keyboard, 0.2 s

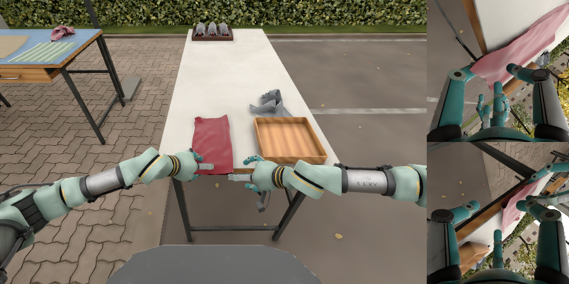R 97 550 392, -53 67 52, -48 -74 46, 73, tips 0 -45 147, 39 22 147, -39 22 147. L -38 557 437, 52 67 53, -39 -37 84, 37, tips 0 26 147, 23 -14 147, -23 -13 147. Base. Head 0 45. Camera 1397, 0 71 71, 100 0 0

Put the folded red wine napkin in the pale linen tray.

L> a1 s1 x5 thumb 0 -1 0
